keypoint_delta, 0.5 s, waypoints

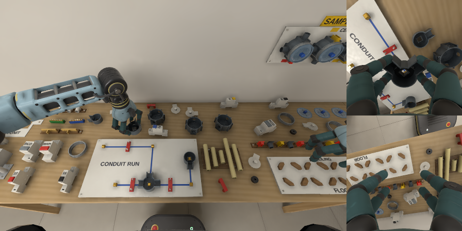R 440 405 171, 0 100 -1, -98 0 21, 58, tips 19 -37 131, 19 37 131, -19 37 131, -19 -37 131. L -176 499 338, 0 100 1, 50 -1 87, 40, tips 18 28 130, 19 -28 130, -19 -30 131, -19 30 131. Base. Head 0 52. Camera 1476, 0 79 61, 100 0 0

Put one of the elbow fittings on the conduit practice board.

R500500500504500499495500501t500500500i500501500m500500500r500500500 L537505473453500487551499509t501486496i500522493m500524492r500476493 B500500500 E499499
